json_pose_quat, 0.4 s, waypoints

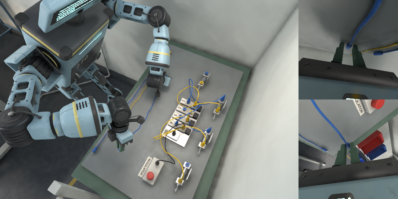R 535 -327 171, 9 -34 -94, 90 -38 23, 11. L 487 194 27, -5 74 -67, -100 -6 0, 23. Base. Camera 765 -467 939, -27 44 -86, 87 49 -1
{"right": {"position": [0.535, -0.327, 0.171], "rotation": [0.171, 0.829, 0.529, -0.055], "gripper": 0.011}, "left": {"position": [0.487, 0.194, 0.027], "rotation": [0.277, -0.665, 0.626, 0.298], "gripper": 0.023}, "base": [0.000, 0.000, 0.000]}

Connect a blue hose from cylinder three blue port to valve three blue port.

{"right": {"position": [0.536, -0.327, 0.170], "gripper": 0.000}, "left": {"position": [0.486, 0.195, 0.026], "rotation": [0.274, -0.665, 0.627, 0.299], "gripper": 0.000}}
